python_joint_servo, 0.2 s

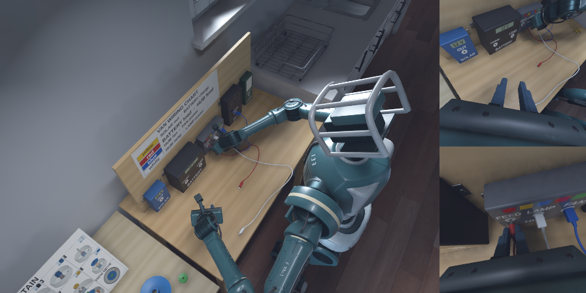R joints 66 8 -86 68 -150 65 69, 626 -2 69, 64 0 -77, 3 -100 2, 12. L joints 82 98 -90 124 -72 45 -34, 394 323 217, 45 -50 -74, -76 -66 -1, 25. Torso joints 451. Base. Camera 6 647 1314, 39 -44 -81, -81 -58 -7
right.servo_j([1.149, 0.136, -1.497, 1.183, -2.619, 1.137, 1.213])
right.gripper.move(0.012)
left.servo_j([1.440, 1.718, -1.575, 2.162, -1.254, 0.788, -0.589])
left.gripper.move(0.025)
torso.move(0.451)
base.move(0.000, 0.000, 0.000)

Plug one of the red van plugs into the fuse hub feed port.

right.servo_j([1.152, 0.123, -1.494, 1.145, -2.612, 1.118, 1.197])
right.gripper.move(0.000)
left.servo_j([1.439, 1.717, -1.575, 2.160, -1.253, 0.788, -0.589])
